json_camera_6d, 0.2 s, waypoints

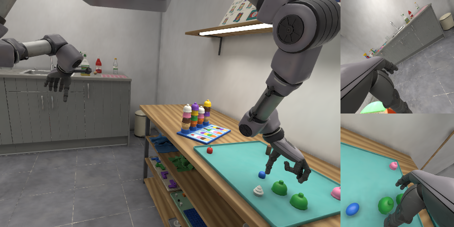R 386 206 702, -7 96 27, 95 15 -29, 84, tips 15 -2 125, 25 96 126, 5 96 126, -11 40 66, -27 37 59. L -492 -87 932, -29 90 34, 62 45 -65, 96, tips 15 12 123, 26 -105 124, 5 -106 125, -16 -106 122, -40 -102 103. Base. Camera 1211, 8 -96 -27
{"right": {"position": [0.386, 0.206, 0.702], "rotation": [0.317, -0.235, 0.919, 0.945, 0.155, -0.287], "gripper": 0.084, "thumb": [0.015, -0.002, 0.125], "index": [0.025, 0.096, 0.126], "middle": [0.005, 0.096, 0.126], "ring": [-0.011, 0.040, 0.066], "little": [-0.027, 0.037, 0.059]}, "left": {"position": [-0.492, -0.087, 0.932], "rotation": [0.730, -0.018, 0.684, 0.618, 0.445, -0.648], "gripper": 0.096, "thumb": [0.015, 0.012, 0.123], "index": [0.026, -0.105, 0.124], "middle": [0.005, -0.106, 0.125], "ring": [-0.016, -0.106, 0.122], "little": [-0.040, -0.102, 0.103]}, "base": [0.000, 0.000, 0.000]}

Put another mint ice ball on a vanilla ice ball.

{"right": {"position": [0.384, 0.224, 0.708], "rotation": [0.317, -0.235, 0.919, 0.946, 0.154, -0.286], "gripper": 0.081, "thumb": [0.015, 0.001, 0.125], "index": [0.025, 0.095, 0.126], "middle": [0.005, 0.093, 0.126], "ring": [-0.011, 0.040, 0.065], "little": [-0.027, 0.037, 0.058]}, "left": {"position": [-0.492, -0.087, 0.932], "rotation": [0.730, -0.018, 0.684, 0.618, 0.445, -0.648], "gripper": 0.096, "thumb": [0.015, 0.012, 0.123], "index": [0.026, -0.105, 0.124], "middle": [0.005, -0.106, 0.125], "ring": [-0.016, -0.106, 0.122], "little": [-0.040, -0.102, 0.103]}, "base": [0.000, 0.000, 0.000]}
